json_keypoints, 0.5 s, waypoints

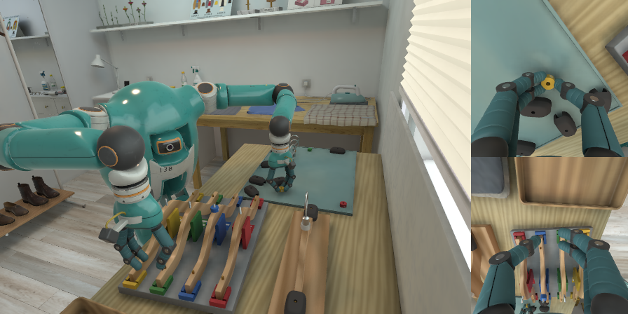R 570 -345 174, 0 1 -100, -88 -47 0, 27, tips 0 -22 146, 12 21 147, -12 22 147. L 454 234 32, 1 1 -100, -41 -91 -1, 10, tips 0 15 145, 12 -13 146, -12 -13 146. Base. Camera 1004 -512 563, -66 63 -40, 71 70 -7
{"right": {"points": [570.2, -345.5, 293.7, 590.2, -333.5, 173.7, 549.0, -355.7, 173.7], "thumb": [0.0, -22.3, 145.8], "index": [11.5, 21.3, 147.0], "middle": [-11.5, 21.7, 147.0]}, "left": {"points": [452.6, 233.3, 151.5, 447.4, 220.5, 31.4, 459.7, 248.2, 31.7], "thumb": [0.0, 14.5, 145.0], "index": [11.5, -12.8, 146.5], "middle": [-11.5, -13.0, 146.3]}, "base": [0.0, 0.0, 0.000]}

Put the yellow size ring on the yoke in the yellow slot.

{"right": {"points": [570.1, -345.6, 293.8, 590.1, -333.7, 173.8, 548.9, -355.8, 173.8], "thumb": [0.0, -22.3, 145.9], "index": [11.5, 21.5, 147.0], "middle": [-11.5, 21.8, 146.9]}, "left": {"points": [422.7, 126.1, 252.2, 422.6, 116.6, 132.2, 424.9, 136.5, 132.3], "thumb": [0.0, 2.8, 140.1], "index": [11.5, -3.0, 142.3], "middle": [-11.5, -5.0, 143.2]}, "base": [-0.1, 0.1, 0.000]}
